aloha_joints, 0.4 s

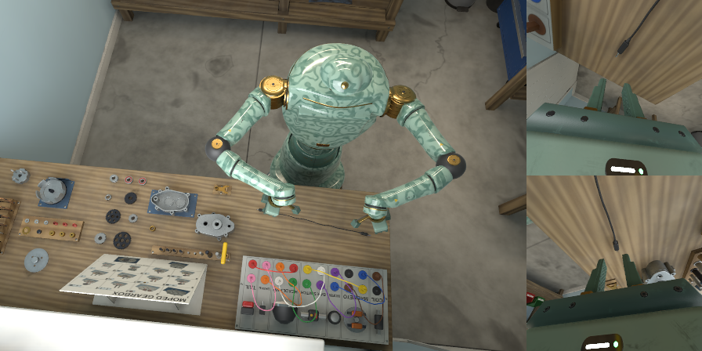R joints 102 40 -92 105 134 -132 32, 482 -231 85, -4 -28 -96, 99 -15 0, 30. L joints 114 33 -105 100 124 -116 27, 530 208 99, 11 32 -94, -96 -21 -18, 30. Torso joints 267. Base. Camera 857 -220 1477, -34 -2 -94, -8 100 1
[1.982, 0.571, -1.841, 1.737, 2.171, -2.020, 0.479, 0.27, 1.784, 0.701, -1.609, 1.839, 2.346, -2.303, 0.554, 0.27, 0.267, 0.000, 0.000, 0.000]

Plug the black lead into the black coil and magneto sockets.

[1.931, 0.365, -1.886, 1.588, 2.207, -2.125, 0.344, 0.27, 1.837, 0.572, -1.762, 1.769, 2.398, -2.375, 0.655, 0.27, 0.267, 0.000, 0.000, 0.000]
